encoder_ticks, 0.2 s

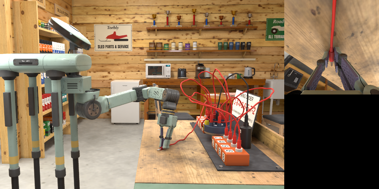R joints -43 99 84 111 66 84 -123, 633 -158 24, -15 -21 -97, 81 -58 0, 15. Torso joints 558. Base. Camera 563 -1468 432, -3 99 -12, 100 3 0
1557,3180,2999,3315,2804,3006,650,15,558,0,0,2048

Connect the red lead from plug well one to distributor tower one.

1556,3192,2982,3307,2786,3019,652,0,558,0,0,2048
